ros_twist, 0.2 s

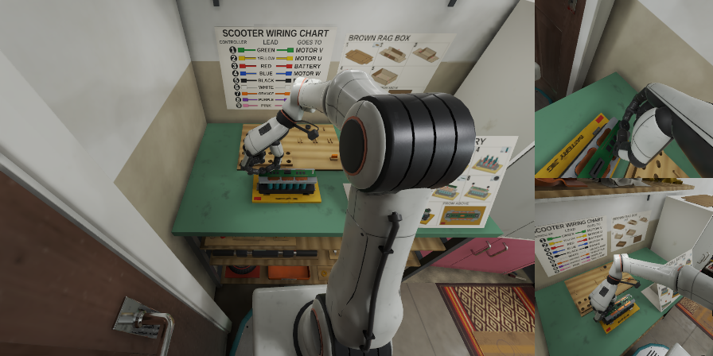R 525 145 93, -3 1 -100, -19 98 2, 7, tips 24 45 154, 26 86 157, 9 61 95, -14 58 84, -30 58 76. Base. Camera 20 153 635, 66 -4 -75, -5 -100 0

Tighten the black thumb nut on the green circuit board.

twist: {linear: {x: -0.002, y: -0.005, z: 0.001}, angular: {x: -0.03, y: -0.01, z: -1.87}}
gripper: {position: 0.000}
thumb: {thumb_x: 0.000, thumb_y: 0.000, thumb_z: 0.000}
index: {index_x: 0.000, index_y: 0.000, index_z: 0.000}
middle: {middle_x: 0.005, middle_y: 0.000, middle_z: -0.012}
ring: {ring_x: -0.004, ring_y: 0.003, ring_z: -0.012}
little: {little_x: -0.002, little_y: 0.004, little_z: -0.010}
cmd_vel: {linear: {x: 0.000, y: 0.000}, angular: {z: 0.00}}
